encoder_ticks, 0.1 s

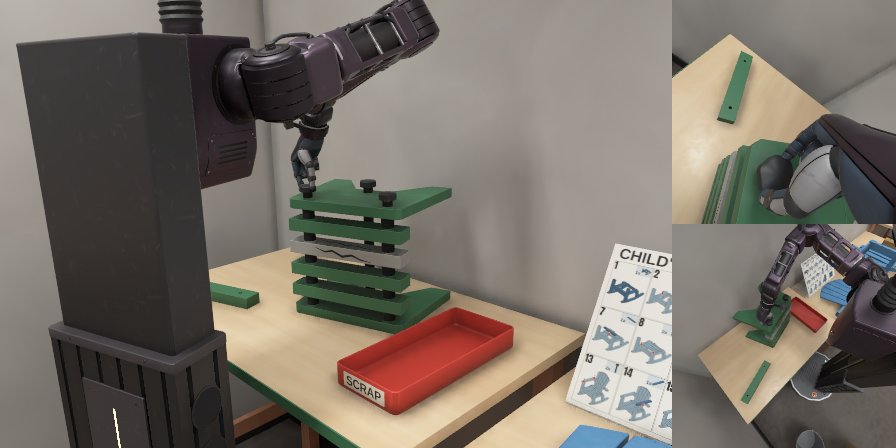R joints 109 20 -121 111 87 -42 30, 425 31 1044, -12 -23 -97, 46 85 -26, 20, tips 13 17 104, 12 61 105, 5 37 54, -8 34 49, -18 34 44. Torso joints 766. Base. Camera -636 -665 1290, 83 49 -26, 50 -87 -4
3288,2273,675,3306,3042,1567,2387,20,13,17,104,12,61,105,5,37,54,-8,34,49,-18,34,44,766,0,0,2048

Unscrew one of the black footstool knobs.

3209,2295,762,3236,3209,1501,1889,5,14,31,101,14,47,102,5,37,53,-8,35,47,-18,34,43,768,0,0,2048
